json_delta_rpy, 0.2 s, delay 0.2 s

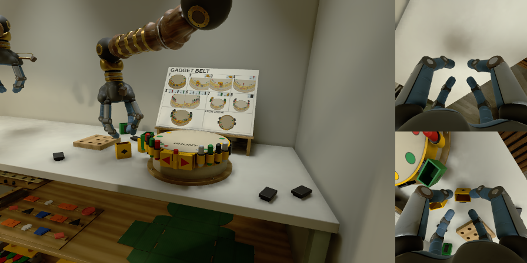R 529 -145 102, 0 -13 -99, 0 99 -13, 61, tips 0 -40 179, 41 0 179, 0 41 179, -40 0 179. L 640 519 216, 0 0 -100, 0 -100 0, 50, tips 0 35 179, 34 0 178, 0 -35 179, -35 0 179. Base. Camera -138 -578 303, 95 21 -25, 23 -97 4

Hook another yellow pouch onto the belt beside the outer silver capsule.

{"right": {"position": {"x": 0.2, "y": -0.4, "z": -15.1}, "rotation": {"roll": 0.4, "pitch": -0.3, "yaw": 0.0}}, "left": {"grip": 0.26}}
